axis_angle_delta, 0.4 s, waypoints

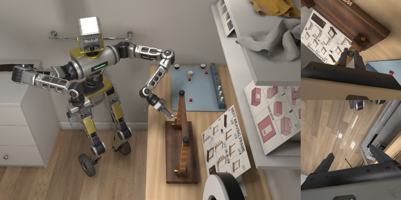R 376 -275 272, 0 0 -100, 0 100 0, 110. L 546 207 130, 73 35 -58, -66 55 -50, 20. Base. Camera 1466 -664 1437, -58 45 -68, 62 79 0

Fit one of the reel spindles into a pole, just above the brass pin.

right position: 0.0 0.0 0.0
left position: 0.6 0.7 0.0; gripper: 0.0
base: 0.0 0.0 0.0
